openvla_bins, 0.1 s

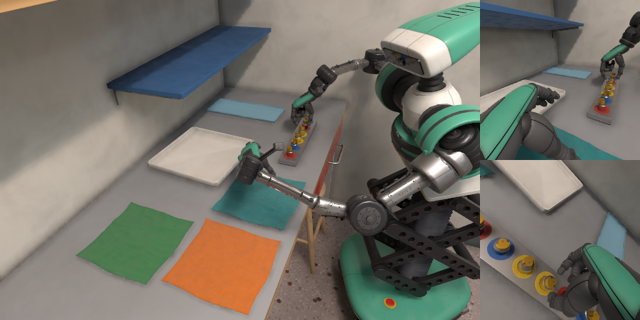R 263 -156 1423, 17 84 51, -94 -2 35, 20, tips 15 23 124, 15 72 125, 6 43 73, -10 39 64, -22 40 58. L 83 1 1141, 47 31 83, 42 75 -51, 96, tips 15 12 123, 21 -106 124, 4 -106 125, -12 -107 122, -28 -104 102. Base. Camera 760, -5 -83 -56

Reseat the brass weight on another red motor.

129 124 129 128 120 126 51 128 128 128 128 128 128 128 128 128 128 128 128 129 128 129 128 128 128 128 128 128 255 128 128 128 128 128 128 128 128 128 128 128 128 128 128 128 128 128 128
